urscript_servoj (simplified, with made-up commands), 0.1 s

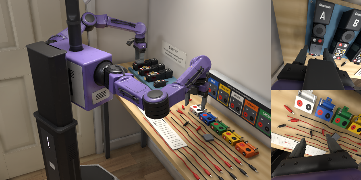R joints 85 110 104 118 55 121 -43, 331 -510 117, 0 0 -100, 17 -99 0, 70. L joints 115 7 45 57 -19 -88 37, 629 98 90, 1 0 -100, -38 -93 0, 55. Torso joints 650. Base. Camera -723 -1062 823, 66 58 -48, 67 -75 1
right: servoj([1.4853, 1.9198, 1.8164, 2.0510, 0.9526, 2.1089, -0.7524])
right: rq_move(66)
left: servoj([2.0121, 0.1170, 0.7859, 0.9931, -0.3332, -1.5315, 0.6375])
left: rq_move(106)
set_torso([0.650])
set_base([0.000, 0.000, 0.0000])

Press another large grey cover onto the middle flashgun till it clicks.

right: servoj([1.5081, 1.9969, 1.7764, 1.9256, 0.9288, 2.1051, -0.5742])
right: rq_move(90)
left: servoj([2.0845, 0.1172, 0.8430, 0.9356, -0.2513, -1.7086, 0.6943])
set_base([0.000, 0.000, 0.0002])
